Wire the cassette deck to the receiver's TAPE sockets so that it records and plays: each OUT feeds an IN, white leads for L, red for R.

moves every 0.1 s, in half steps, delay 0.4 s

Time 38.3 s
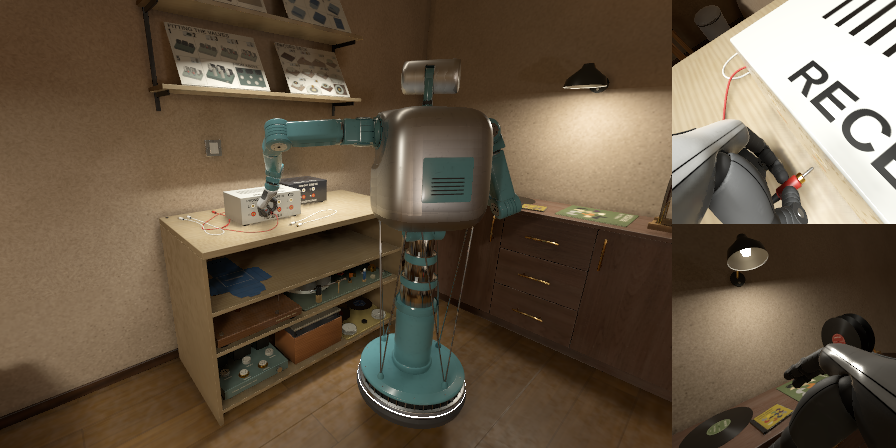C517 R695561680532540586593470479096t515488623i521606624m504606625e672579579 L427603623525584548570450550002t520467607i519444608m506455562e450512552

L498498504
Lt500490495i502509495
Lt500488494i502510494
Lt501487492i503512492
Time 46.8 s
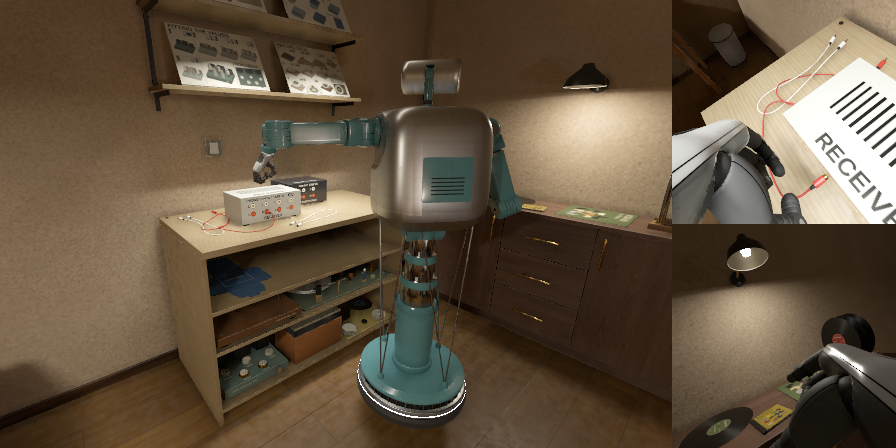C517 R695561680532540586593470479072t515488623i515605624m506544574e672579579 L426563618525584548571450551012t517472606i517434608m506456574e454510538

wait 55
B501501503
B503503508
B504505514
B506506520
B508508525
B510510530
B511511535
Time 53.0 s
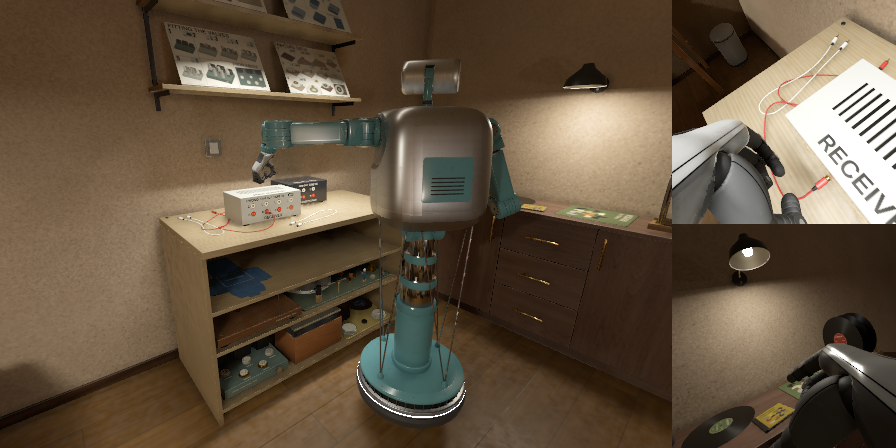C517 R694561682531540586593470480072t515488623i515605624m506544574e671579580 L425563617524584549570450551012t517472606i517434608m506456574e453510537

B512513540
B513515545
B515516549
B516517554
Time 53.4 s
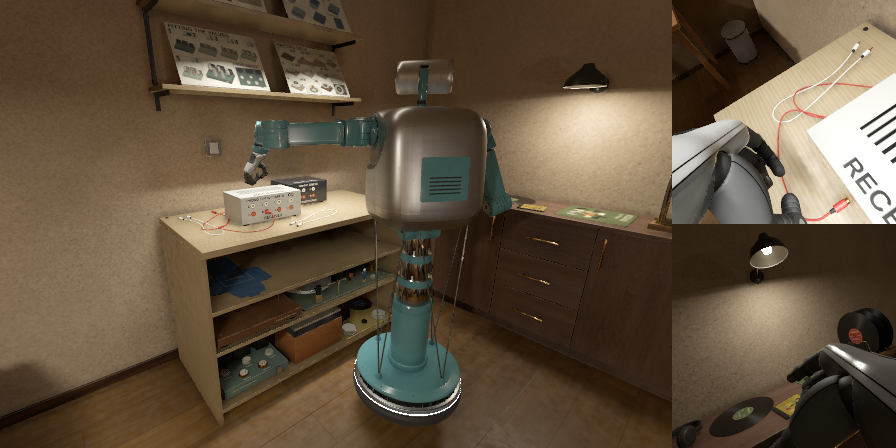C517 R680561692524540588595470487072t515488623i515605624m506544574e665579589 L417563607520584550566450556012t517472606i517434608m506456574e451510530

B517519558
B518521562
B520522565
B521523568
